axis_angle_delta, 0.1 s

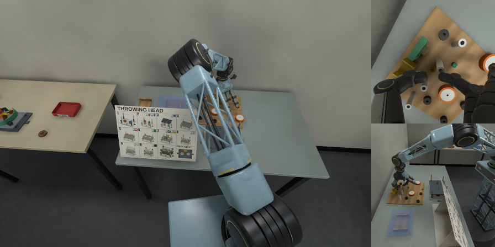R 852 -161 883, 5 -15 -99, -94 -35 1, 23, tips 0 -25 158, 30 125 156, 0 22 162, -30 122 160. Base. Camera 13 194 1713, 61 -8 -79, -12 -99 0

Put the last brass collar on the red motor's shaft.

position: 0.0 0.4 -2.2; rotation: 0.27 -0.09 -0.96 1.9; gripper: 3.9; thumb: 0.0 0.0 0.0; index: 0.0 0.0 0.0; middle: 0.0 1.5 0.8; ring: 0.0 0.4 -0.4
base: 0.0 0.0 0.0
